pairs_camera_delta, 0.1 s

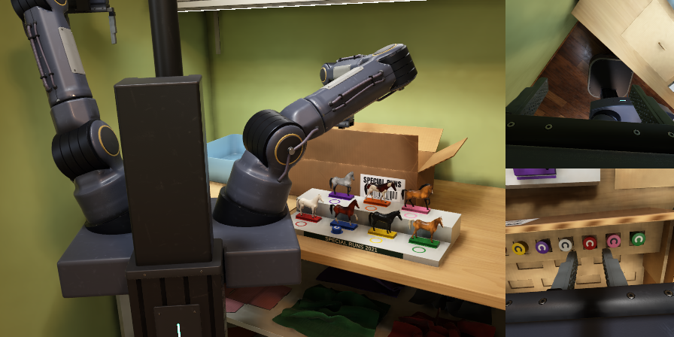R 243 -59 1532, 2 97 25, -85 -12 51, 33. L -444 -353 1395, 4 95 30, 100 -5 3, 110. Base. Camera 565, -4 -95 -30

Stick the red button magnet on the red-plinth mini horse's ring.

R: position x=+0 y=+11 z=+4 rotation rx=+0.2 ry=+0.0 rz=+0.0 | L: position x=+0 y=+0 z=+0 | base forward=+0 left=+0 turn_left=+0.0
